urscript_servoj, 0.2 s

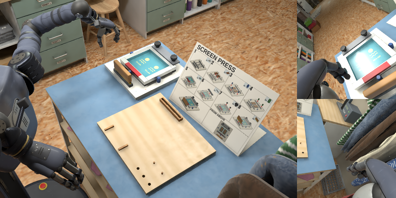R joints 122 59 -68 132 -80 105 -106, 361 -201 1199, 0 0 -100, 100 0 0, 96, tips 15 -12 123, 21 106 124, 4 106 125, -13 107 122, -28 104 102. L joints 111 115 -79 127 72 -97 48, 302 548 1081, -1 -2 -100, -72 -70 2, 62, tips 15 -8 124, 24 -85 125, 6 -85 125, -10 -40 66, -22 -40 59. Torso joints 662. Base. Camera 659 -585 1933, -10 68 -72, 99 15 0
servoj([2.1214, 1.0242, -1.1840, 2.3015, -1.4002, 1.8302, -1.8516]) # right
rq_move(0) # right
set_thumb([0.015, -0.012, 0.123]) # right
set_index([0.021, 0.106, 0.124]) # right
set_middle([0.004, 0.106, 0.125]) # right
set_ring([-0.013, 0.107, 0.122]) # right
set_little([-0.028, 0.104, 0.102]) # right
servoj([1.9298, 2.0145, -1.3711, 2.2088, 1.2522, -1.6860, 0.8409]) # left
rq_move(91) # left
set_thumb([0.015, -0.008, 0.124]) # left
set_index([0.024, -0.085, 0.125]) # left
set_middle([0.006, -0.085, 0.125]) # left
set_ring([-0.010, -0.040, 0.066]) # left
set_little([-0.022, -0.040, 0.059]) # left
set_torso([0.662])
set_base([0.000, 0.000, 0.0000])

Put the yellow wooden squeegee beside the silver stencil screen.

servoj([2.1203, 1.0251, -1.1846, 2.3009, -1.4018, 1.8295, -1.8532]) # right
servoj([1.9264, 2.0366, -1.3750, 2.2182, 1.2517, -1.6763, 0.8310]) # left
rq_move(92) # left
set_thumb([0.015, -0.009, 0.124]) # left
set_little([-0.021, -0.040, 0.058]) # left
set_base([0.000, 0.000, 0.0002])
